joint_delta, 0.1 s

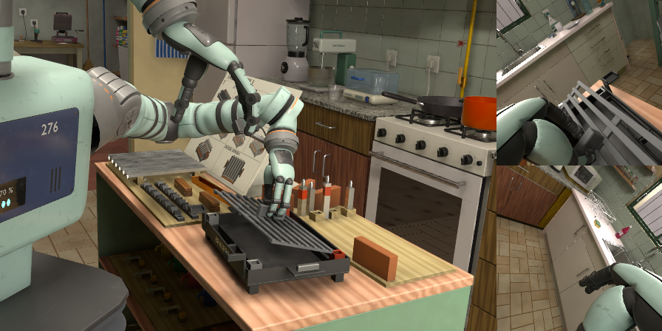R joints 145 40 -85 113 -108 99 -107, 339 55 1205, 0 0 -100, 100 0 0, 81, tips 13 -10 103, 18 89 104, 3 90 105. L joints -23 69 36 121 138 -95 0, 291 392 976, -18 -17 -97, -70 72 0, 5, tips 12 -31 104, 15 -49 105, 3 -48 105. Torso joints 249. Base. Camera 644 -559 1340, -37 89 -27, 92 40 4

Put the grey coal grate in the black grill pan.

R500500500501500500501500 L499502503501502499502495t501473486i501518491m501510495 B500500500
